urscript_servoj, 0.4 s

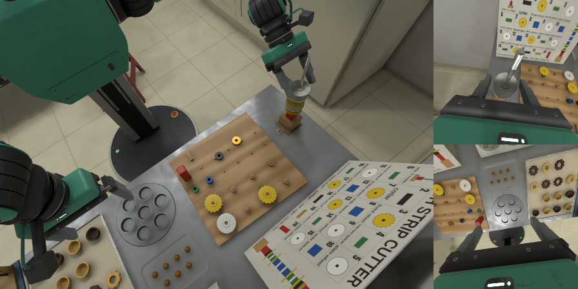R joints 106 27 -88 89 -76 99 -116, 603 -92 1047, 0 0 -100, 0 -100 0, 110. L joints 84 88 -82 122 61 -52 -138, 582 455 959, 74 -3 -67, -3 -100 0, 63. Torso joints 530. Camera 816 95 1457, -42 15 -90, 57 81 -13
servoj([1.8555, 0.4664, -1.5395, 1.5567, -1.3178, 1.7313, -2.0265]) # right
rq_move(0) # right
servoj([1.4644, 1.5309, -1.4307, 2.1248, 1.0610, -0.9147, -2.4080]) # left
rq_move(108) # left
set_torso([0.530])

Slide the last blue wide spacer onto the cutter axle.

servoj([1.8558, 0.4670, -1.5393, 1.5579, -1.3176, 1.7313, -2.0259]) # right
servoj([1.4824, 1.5820, -1.3997, 2.1958, 1.1033, -0.9496, -2.4207]) # left
